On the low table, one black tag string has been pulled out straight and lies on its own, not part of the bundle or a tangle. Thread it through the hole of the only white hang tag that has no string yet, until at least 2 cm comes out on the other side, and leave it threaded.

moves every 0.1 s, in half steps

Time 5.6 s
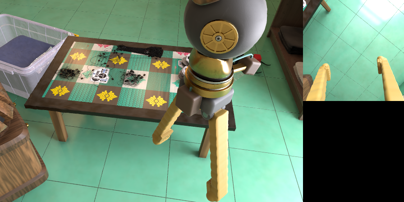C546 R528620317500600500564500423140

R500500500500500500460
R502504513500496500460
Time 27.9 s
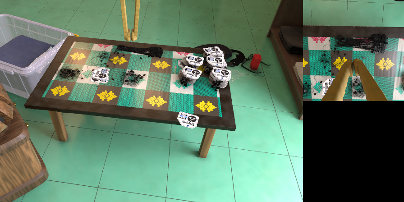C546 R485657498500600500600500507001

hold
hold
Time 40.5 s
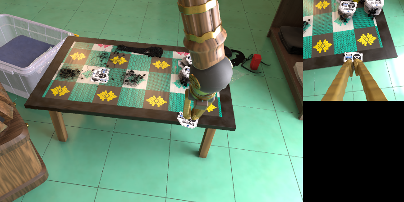C546 R544667397504590543600500490001

hold
hold
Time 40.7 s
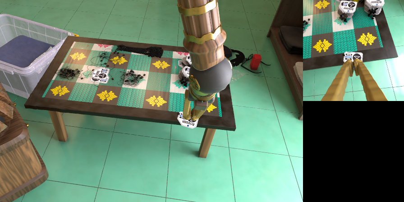C546 R544668397504590543600500490001

hold
hold
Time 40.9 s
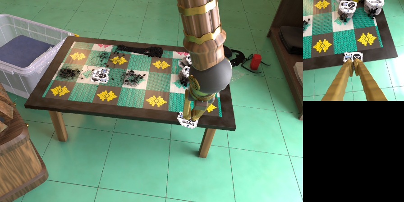C546 R544668397504590543600500490001

R501506503
R501512503
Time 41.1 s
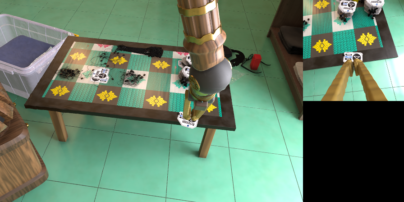C546 R545669397504590543600500490001

R499518504
R499522504
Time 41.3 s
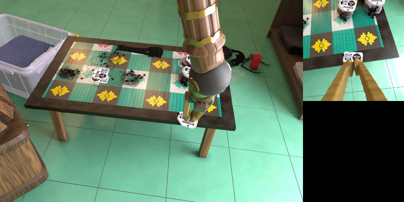C546 R544671398504590543600500490001

R501524504
R501524504
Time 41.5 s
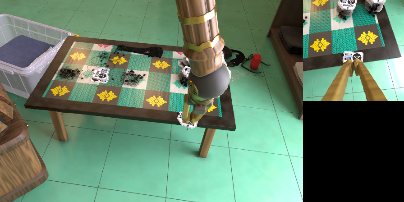C546 R545674398504590543600500490001

R501522504
R501522503
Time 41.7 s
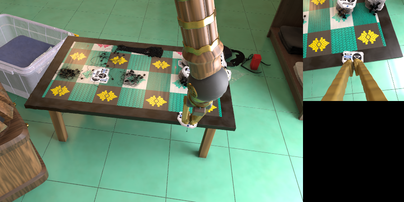C546 R544675398504590543600500490001

R501518503
R499516502
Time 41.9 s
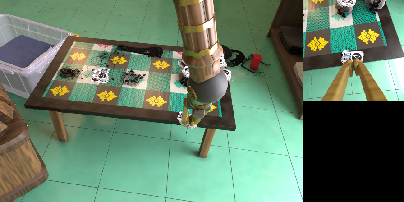C546 R545678399504590543600500490001

R499508502
hold
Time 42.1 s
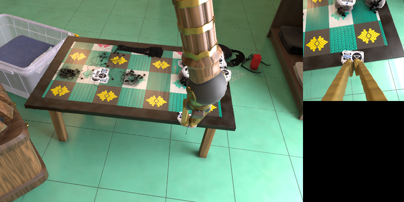C546 R545679399504590543600500490001

hold
hold
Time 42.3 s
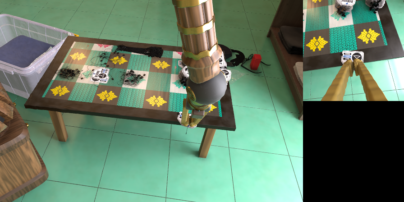C546 R545679399504590543600500490001

R500498500500500500522
hold
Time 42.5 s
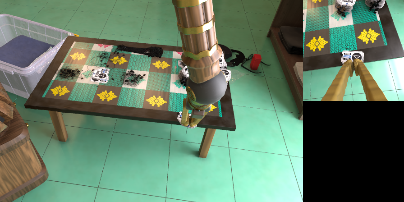C546 R545679399504590543600500490001

hold
R500500500
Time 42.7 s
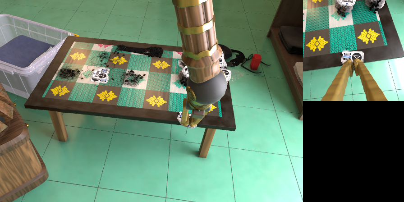C546 R545679399504590543600500490003

hold
hold
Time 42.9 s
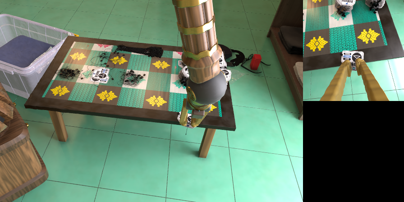C546 R545679399504590543600500490018

hold
hold
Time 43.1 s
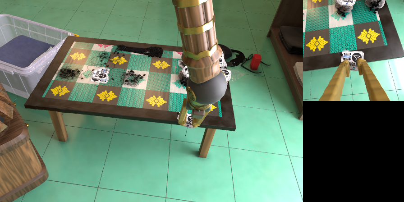C546 R545679399504590543600500490023

hold
R499492496
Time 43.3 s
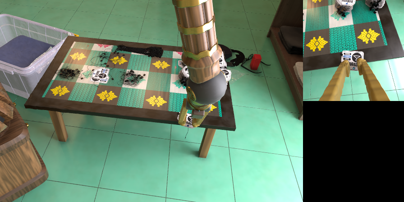C546 R545679399504590543600500490023

R499482491
R499468485
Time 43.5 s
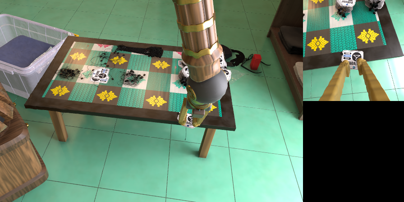C546 R544676398504590543600500490023

R498458480
R499444472
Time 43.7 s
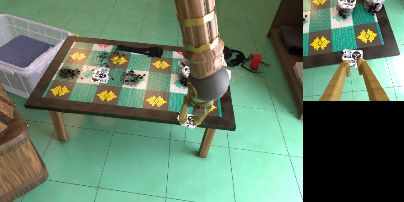C546 R544671395504590543599500490023

R498434468
R496434467
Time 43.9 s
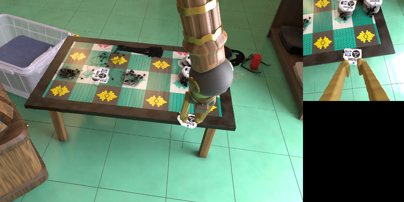C546 R544664391505590543599500490023

R497440472
R497452478
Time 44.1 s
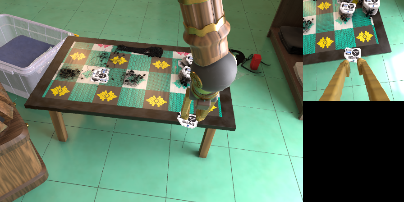C546 R544658388505590543599500490023

R498462482
R497478489
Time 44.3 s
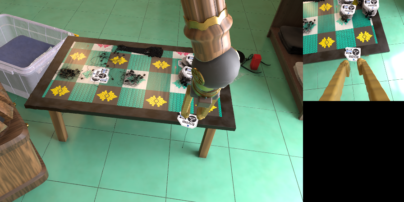C546 R543654387505590543600500490023

hold
hold
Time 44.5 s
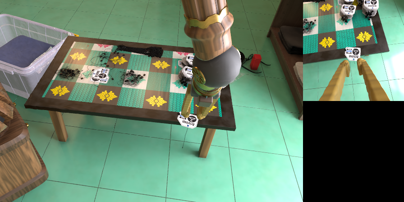C546 R543654386504590543600500490023

hold
hold
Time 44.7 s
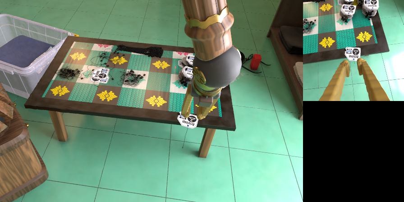C546 R543654387504590543600500490023

hold
hold
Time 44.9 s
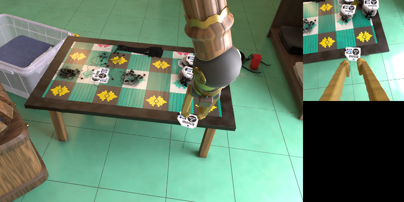C546 R543654387504590543600500490023

hold
hold
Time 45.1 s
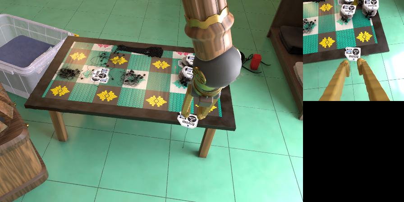C546 R543654387504590543600500490023

hold
hold
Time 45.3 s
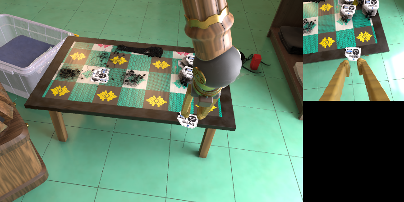C546 R543654387504590543600500490023

hold
hold
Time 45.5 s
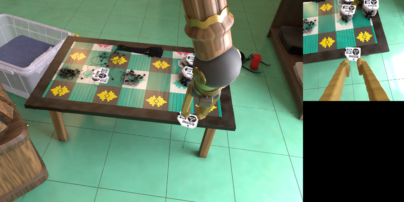C546 R543654387504590543600500490023

done
